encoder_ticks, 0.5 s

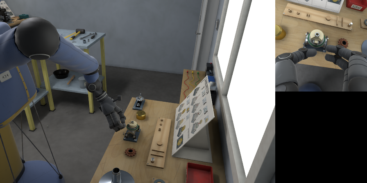R joints 117 16 -125 122 -66 -24 -81, 758 -50 74, 57 -8 -81, 1 -99 11, 24, tips 0 -24 158, 15 23 160, -15 23 160. Torso joints 603. Base. Camera 943 -959 810, -11 86 -50, 99 14 2
3383,2235,626,3432,1297,1770,1124,24,0,-24,158,15,23,160,-15,23,160,603,0,0,2048

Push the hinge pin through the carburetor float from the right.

3368,2271,651,3404,1324,1829,1145,24,0,-24,159,15,23,160,-15,23,160,603,0,0,2048
